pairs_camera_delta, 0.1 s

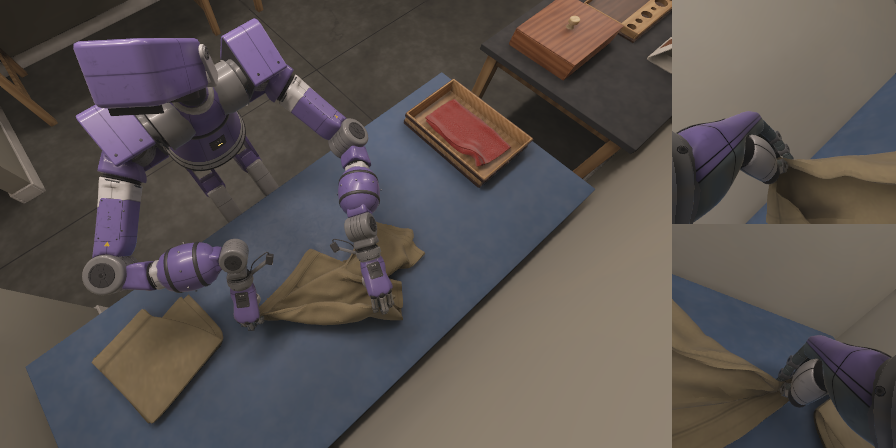R -221 261 947, 4 47 88, 10 88 -47, 0, tips 11 49 120, 22 55 125, 3 59 126, -12 50 122. L 112 224 905, 18 78 59, -24 -55 80, 0, tips 11 -49 120, 22 -54 124, 4 -60 125, -12 -52 122. Base. Camera 1059, -3 -38 -92

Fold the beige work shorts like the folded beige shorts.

R: position x=-23 y=-4 z=+9 rotation rx=+0.4 ry=-1.1 rz=-2.3 thumb thumb_x=+8 thumb_y=+26 thumb_z=-15 index index_x=-3 index_y=-21 index_z=-10 middle middle_x=+1 middle_y=-13 middle_z=-6 ring ring_x=+0 ring_y=+0 ring_z=+0 | L: position x=-20 y=+17 z=+25 rotation rx=+1.9 ry=-0.6 rz=+0.2 thumb thumb_x=+8 thumb_y=-26 thumb_z=-15 index index_x=-3 index_y=+18 index_z=-9 middle middle_x=+1 middle_y=+12 middle_z=-6 ring ring_x=+0 ring_y=+0 ring_z=+0 | base forward=+0 left=+0 turn_left=+0.0
